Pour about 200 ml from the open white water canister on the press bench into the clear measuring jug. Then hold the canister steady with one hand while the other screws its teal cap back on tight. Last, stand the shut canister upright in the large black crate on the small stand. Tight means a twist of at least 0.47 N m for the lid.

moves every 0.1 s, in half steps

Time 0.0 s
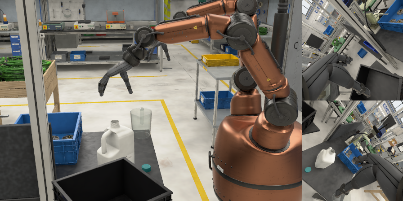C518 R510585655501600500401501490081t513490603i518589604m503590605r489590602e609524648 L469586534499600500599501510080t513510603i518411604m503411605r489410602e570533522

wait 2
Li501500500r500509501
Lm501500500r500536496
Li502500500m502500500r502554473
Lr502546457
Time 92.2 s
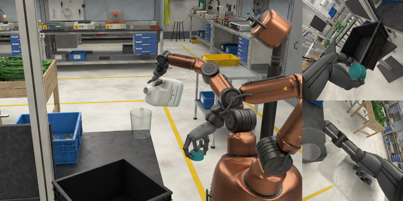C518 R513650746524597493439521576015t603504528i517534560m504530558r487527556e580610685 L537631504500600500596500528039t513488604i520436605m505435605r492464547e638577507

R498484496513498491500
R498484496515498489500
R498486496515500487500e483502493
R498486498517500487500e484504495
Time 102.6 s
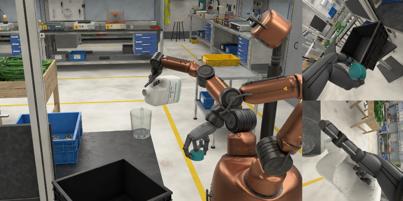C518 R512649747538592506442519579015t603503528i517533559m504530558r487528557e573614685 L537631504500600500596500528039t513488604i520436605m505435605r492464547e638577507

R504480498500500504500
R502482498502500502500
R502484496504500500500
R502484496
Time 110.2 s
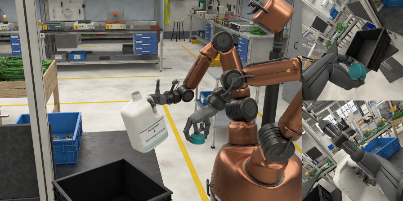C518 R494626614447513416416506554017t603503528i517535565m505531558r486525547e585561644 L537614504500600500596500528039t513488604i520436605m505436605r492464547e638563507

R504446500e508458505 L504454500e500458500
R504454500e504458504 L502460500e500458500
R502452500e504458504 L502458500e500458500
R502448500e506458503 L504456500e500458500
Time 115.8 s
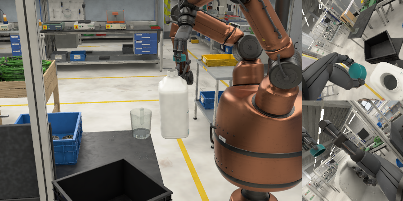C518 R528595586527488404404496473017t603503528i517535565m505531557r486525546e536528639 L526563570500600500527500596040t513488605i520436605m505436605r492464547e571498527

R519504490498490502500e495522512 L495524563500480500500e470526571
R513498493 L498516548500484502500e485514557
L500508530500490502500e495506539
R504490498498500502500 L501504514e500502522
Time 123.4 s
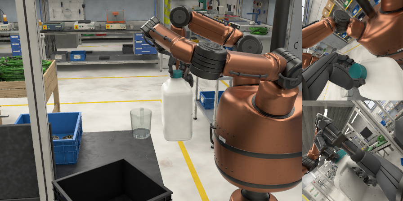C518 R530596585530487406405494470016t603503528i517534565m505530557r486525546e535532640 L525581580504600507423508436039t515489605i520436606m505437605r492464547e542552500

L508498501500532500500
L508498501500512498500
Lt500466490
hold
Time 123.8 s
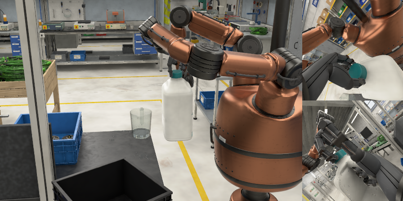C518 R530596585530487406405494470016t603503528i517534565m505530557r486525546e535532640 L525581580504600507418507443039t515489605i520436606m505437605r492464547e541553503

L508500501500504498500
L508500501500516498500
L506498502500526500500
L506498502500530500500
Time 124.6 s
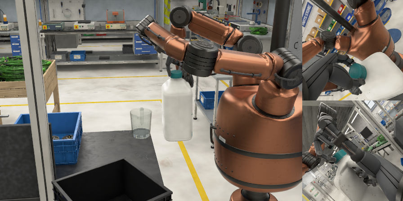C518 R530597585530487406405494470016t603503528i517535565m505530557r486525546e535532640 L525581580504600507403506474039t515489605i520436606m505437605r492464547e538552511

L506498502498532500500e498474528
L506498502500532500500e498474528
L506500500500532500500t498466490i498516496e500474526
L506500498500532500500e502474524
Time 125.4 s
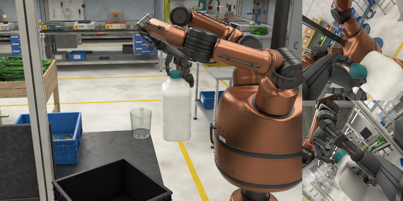C518 R530596585530487405404494471017t603503528i517535566m504531558r486525546e535532640 L525581579503600507400503508039t519489605i519437605m504438605r492464547e538543519

L508498499498514498500e501492512
L508498499498514500500t490466489e501488512
L508498499500514500500e501490512
L508498499500514498500e501492512
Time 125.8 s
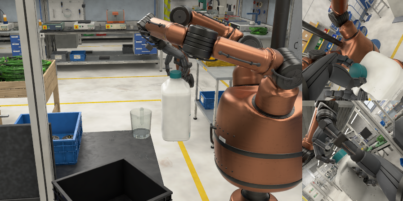C518 R530596585529487405404494471017t603503528i517535566m504531558r486525546e535532640 L525581579503600507401502515039t519489605i518436605m504438605r492464547e539541521

L508498499498514498500t489465489e501492514
L506498500498514498500e501490514
L506498500498514498500t487465489
L508498501498514500500
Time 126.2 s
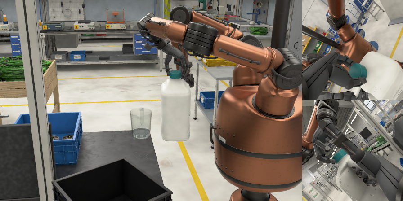C518 R530596585529487405404494471017t603503528i517535566m504531558r486525546e535532640 L525581579504600507403502523039t518489605i518436605m504438605r492464547e539539522

L508498499498514500500e501494512
R504492500498500502500 L504498500500500500500t485465488i501515496m502514495
hold
hold
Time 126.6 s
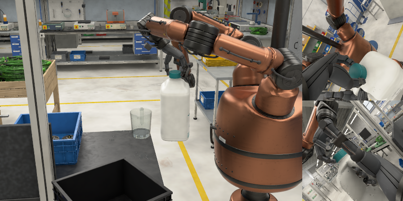C518 R530596585528487405404494473017t603503528i518535566m504531558r486525547e535532641 L524581579502600507402501521039t516489605i519436605m505437605r492464547e540538522

hold
hold
Lt492468490i499513497m500513496
R502492498 Lt495486498i500506499m500506499
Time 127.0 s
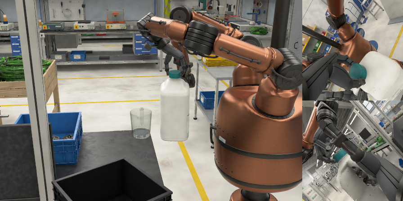C518 R530596585528487405404494473017t603503528i518535566m504531558r486525547e535532641 L524581579502600507402501521039t515489604i520437605m505437605r492464547e540538522

Lt500501500i500499500m500499500
Lt499503500i500497500m500497500
Lt498504500i500495500m501495500
Lt497511499i500487500m500487500r500501503
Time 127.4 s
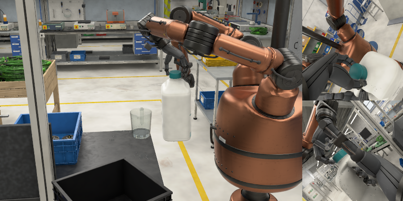C518 R530596585529487405404494472017t603503528i518535566m505530557r486525546e535532641 L525581579503600507403502523047t516493605i520433605m505433605r492464547e539538522

Lt496517499i500483501m500483500r500502505
Lt497513499i500486500r500502505
Lt498505500r500501505
Lr500500504
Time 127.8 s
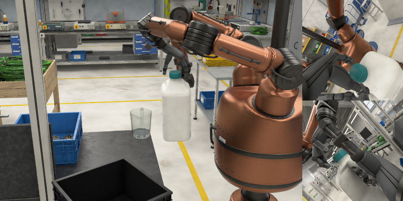C518 R530596585529487405404495471017t603503528i518535566m505530557r486525546e535532640 L525581579503600507403502523076t513507604i520417605m505418605r492466553e539538523

Lt500498501
Lt500498500
hold
hold
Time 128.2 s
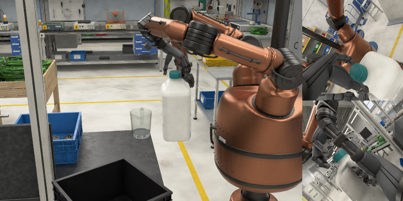C518 R530596585529487405404495471017t603503528i518535566m505530557r486525546e535532640 L525581579503600506403502523074t513504604i520417605m505417605r492466555e539538523

hold
hold
hold
hold
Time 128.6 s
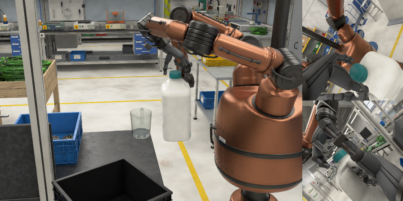C518 R530596585529487405404495471017t603503528i518535566m505530557r486525546e535532640 L525581579503600506403502523074t513504604i520417605m505417605r492466555e539538523

L502494500
L502486498e504486502
L504478498e508478501
L503470494500498500500e512468501
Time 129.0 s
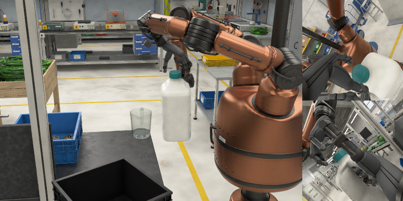C518 R530597585529487405404495471017t603503528i518535566m505530557r486525546e535532640 L525578579503600507403502523074t513504604i520417605m505417605r492466555e540536523

L505464490498494500500e518462499
L504462480498490500500e519462490
L506466469498484500500e520472472
R502492496 L509470457496476502500
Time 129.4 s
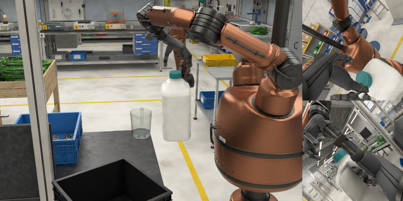C518 R530596585529487405404495471017t603503528i518535566m505530557r486525546e535532640 L525571575503600506401502516074t513504604i520417605m505417605r492466555e544529521

R499492490498502502500 L510476447494470502500
R492490481500504502500 L511480439494466500500
R485486469500508502500 L513484433494462500500
R474484454500512502500 L514486427494462500500
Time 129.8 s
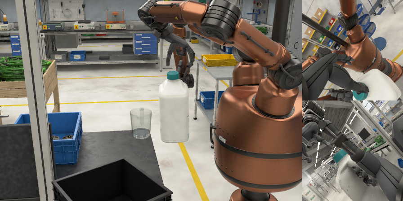C518 R527596582526488404404495474017t603503528i518535566m505530557r486525546e535531639 L526567563501600502400501491074t513504604i520417605m505417605r492466555e551523508

R465484441500516502500 L518490422496462500500
R460484429502518502500 L519494416498462500500
R458484423502520502500 L521496410498462500500
R456482423502520502500e498488448 L523496408498462498500
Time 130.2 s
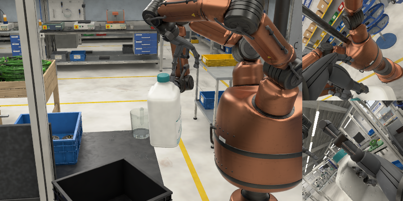C518 R517595565512490401401496488017t603503528i518535566m505530557r486525546e534530631 L530566542501600500408501460074t513504604i520417605m505417605r492466555e564516494

R456482423502520500500e500488446 L525498408500462498500
R454482424504520500500e504490446 L527498408500462500500
R454482426504520502500 L527498408500462500500
R456482427504520502500 L525498408500462500500
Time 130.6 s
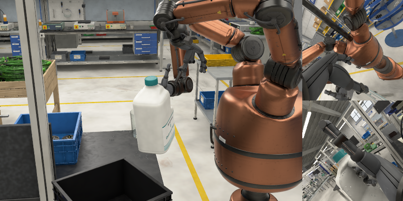C518 R506593549499493400400498502017t603503528i518535566m504530557r486525546e534528620 L535566522501600500423501436074t513504604i520417605m505417605r492466555e581511485

R454482428504522500500 L524500406500462500500
R454486429504522500500 L525500410498462500500
R454488431504520500500 L523498416498464500500
R454490433506520500500 L520498430500470500500
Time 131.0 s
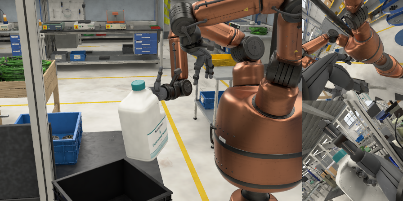C518 R496593534484496401401500516017t603503528i518535566m504530557r486525546e534529609 L539566503501600500444501417074t513504604i520417605m505417605r492466555e594506483

R455492435506520498500 L518498444500478500500
R455492437506518498500e510506445 L513500463498486500500
R455492439508518497500 L508500479500492500500
R455492439508520497500 L505498494500496500500
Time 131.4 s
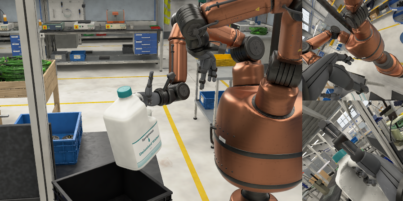C518 R486594520471502404404503529017t603503528i518535566m504531558r486525546e536532598 L541566495501600501452501412074t513504604i520417605m505417605r492466555e598505482

R455492439506520498500
R453492438506520498500
R453490438508520497500
R455490441508518497500
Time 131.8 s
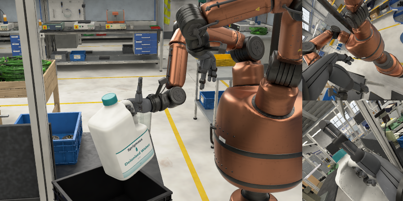C518 R476596506459507409409505542017t603503528i517535566m504531558r486525547e537538587 L541566495501600500452501412074t513504604i520417605m505417605r492466555e598505482

R457488445508518497500
R464486455506516498500
R473484464506512500500
R482484479504508502500
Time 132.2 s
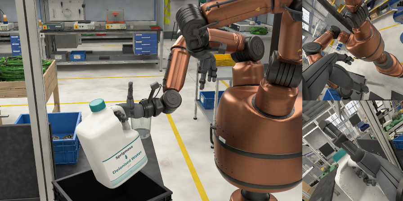C518 R469597497450511414414506550017t603503528i517535566m504531558r486525547e540545577 L541566495501600500452501412074t513504604i520417605m505417605r492466555e598505482

R489484491504504502500
hold
R498484502
R500486504504502500500
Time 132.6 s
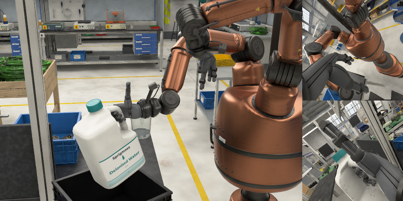C518 R467597496449511415414506552017t603503528i517535566m504531558r486525547e541546576 L541566495501600500452501412074t513504604i520417605m505417605r492466555e598505482

hold
R504488504504500500500
hold
R504488504
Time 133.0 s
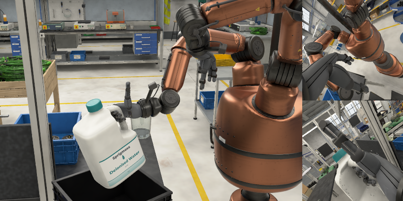C518 R467597496449512415415505552017t603503528i517535566m504531558r486525547e541546576 L541566495501600501452501412074t513504604i520417605m505417605r492466555e598505482

R504488504504500498500
hold
hold
hold
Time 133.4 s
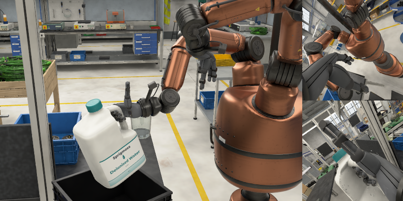C518 R467597496449513415415506552017t603503528i517535566m504531558r486525547e541546576 L541566495501600500452501412074t513504604i520417605m505417605r492466555e598505482

hold
hold
R504488506 L506496505
hold
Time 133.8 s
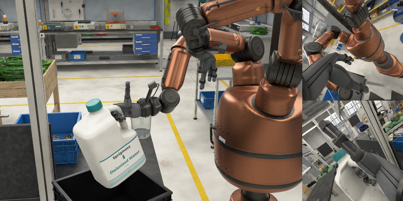C518 R467597496449513415415506552017t603503528i517535566m504531558r486525547e541545576 L541566496501600501452501412074t513504604i520417605m505417605r492466555e598505482

hold
hold
hold
R500500504500504502500
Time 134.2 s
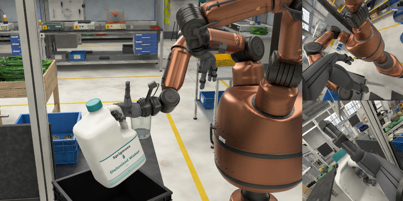C518 R467597496449513415415506552017t603503528i517535566m504531558r486525547e541545576 L541566496501600501452501412074t513504604i520417605m505417605r492466555e599505483

R496512504498508506500
R494530504499510508500
R492540505497510510500
R494554504497508508500
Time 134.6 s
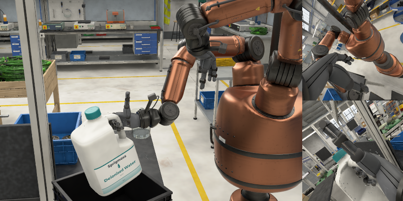C518 R465606496443507418418503557017t603503528i517535566m504531558r486525547e541555572 L541566496501600500452501412074t513504604i520417605m505417605r492466555e599505483

R496560504498506506500
R500566504
R502568504
R502570504502502500500
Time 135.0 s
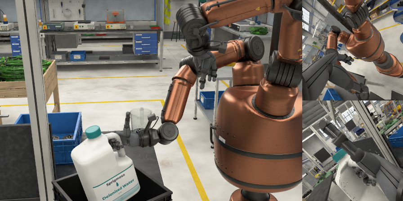C518 R464623497441505419419502559017t603503528i517535566m504530558r486525547e543572569 L541566496501600500452501412074t513504604i520417605m505417605r492466555e599505483

R502568504
R502562504
R500550504
R500536504
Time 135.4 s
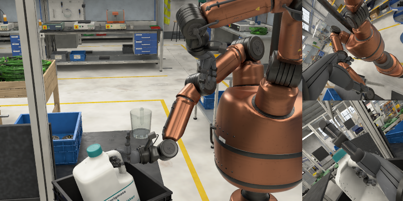C518 R464638497441506419419502559017t603503528i517535566m505530558r486525547e548590568 L541566496501600500452501412074t513504604i520417605m505417605r492466555e599505483

R502518504e531556491
R502500504e519528492 Le502502494
Re503504492
Le502508502
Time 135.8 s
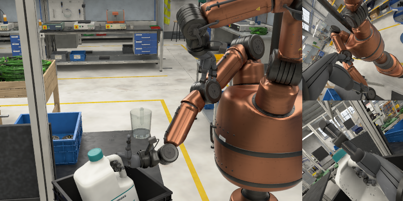C518 R465641497441505419419502559017t603503528i517535566m504530558r486525547e554598567 L541566496501600501452501412074t513504604i520417605m505417605r492466555e599505481

hold
hold
hold
hold
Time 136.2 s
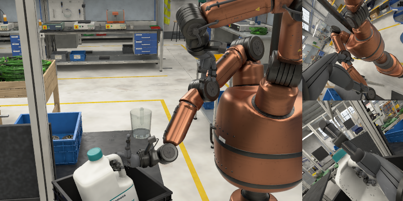C518 R464640497441505420420502559017t603503528i517535566m504530558r486525547e552596567 L541566496501600500452501412074t513504604i520417605m505417605r492466555e599506482

R502490500
R502496500e506516496 L506504503
R500506502e502514498 L504514504e500516500
R502518502e494516497 L504526502e500532500
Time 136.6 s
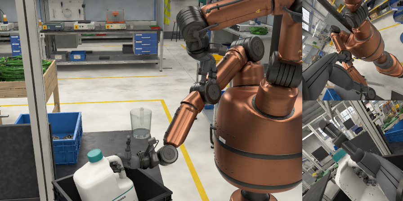C518 R464643497441505420420502559017t603503528i517535566m504530558r486525547e553598567 L541569496501600500452501412074t513504604i520417605m505417605r492466555e599506482

R502520500e492516497 L504526502e502534502
R502506500e498520496 L504512502e502520504
R502490500500500502500e500508498 Le500508504
Re498502498 L506498503
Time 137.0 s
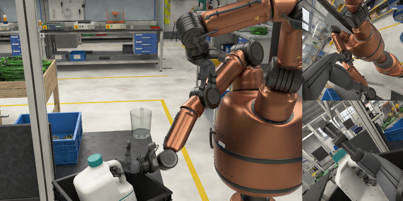C518 R464646497441505420420502559017t603503528i517535566m504530558r486525547e553603567 L541572495501600501452501412074t513504604i520417605m505417605r492466555e599511482

Re492482499 Le500502500
hold
R500490502
hold
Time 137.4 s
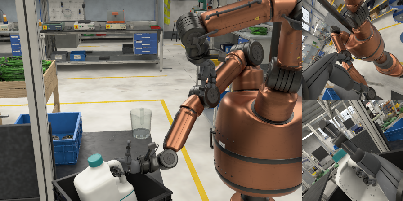C518 R464646497441505420419502559017t603503528i517535566m505530558r486525547e553602567 L541572496501600501452501412074t513504604i520417605m505417605r492466555e599511482

hold
hold
hold
hold
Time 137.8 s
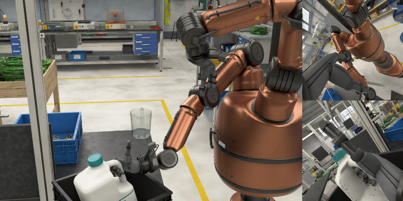C518 R464646497441505420419502559017t603503528i517535566m505530558r486525547e553602567 L541572496501600500452501412074t513504604i520417605m505417605r492466555e599511482

hold
hold
R506492502502500500500
R510494505504500498500
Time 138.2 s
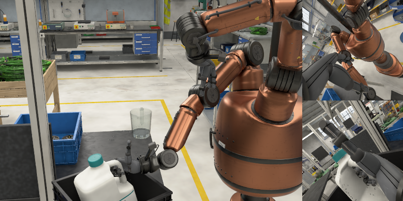C518 R465646497441505420419502559017t603503528i517535566m504530558r486525547e552601567 L541572496501600501452501412074t513504604i520417605m505417605r492466555e599511482

R515494509506500496500
R519496510505500494500
R521498512505500494500
R521500512505500494500
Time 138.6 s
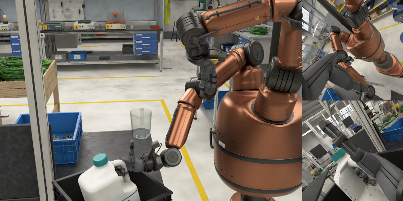C518 R468647499441509420419503559016t603503528i517534565m504530557r486525547e549594566 L541572496501600501452501412074t513504604i520417605m505417605r492466555e599511482

R521500512507500493500
R521502512507500491500
R519502514505500492500
R517504517505500492500
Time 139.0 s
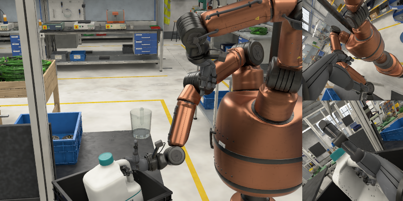C518 R472649502442512419419504559016t603503528i517534564m504530557r485526548e547588567 L541572496501600501452501412074t513504604i520417605m505417605r492466555e599511482

R517504517507502491500
R517506515507502491500
R517506513505500492500i500502498
R517508515505500490500
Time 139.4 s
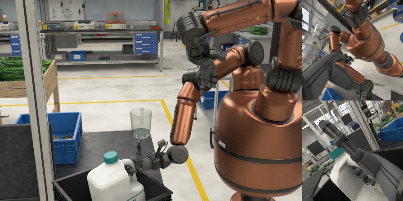C518 R475650504442515420419506559016t603503528i517534562m504530557r486526549e545585567 L541572496501600500452501412074t513504604i520417605m505417605r492466555e599511482

R513506513
R509506509507500491500
hold
hold
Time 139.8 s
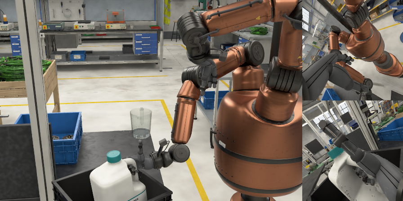C518 R476651506443518420419506559016t603503528i517533562m504530557r486526549e545583568 L541571496501600500452501412074t513504604i520417605m505417605r492466555e599511482

hold
hold
hold
hold
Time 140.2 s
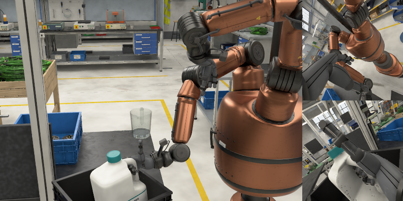C518 R477651505443519420420506559016t603503528i517534562m505530557r486526549e545583568 L542571496501600500452501412074t513504604i520417605m505417605r492466555e599511482

R500502502502500496500
hold
R498508500500500498500r500501497
R500510502i500501500m500501500r500500499
